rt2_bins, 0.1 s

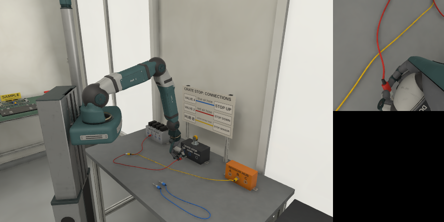R 485 215 877, 58 -32 -75, -50 59 -64, 3, tips 18 33 107, 19 56 108, 6 45 63. Base. Camera 276 -1020 1625, 9 94 -33, 100 -10 -1

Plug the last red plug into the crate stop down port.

0 133 140 123 126 129 135 255 128 128 128 128 128 128 128 128 128 128 128 128
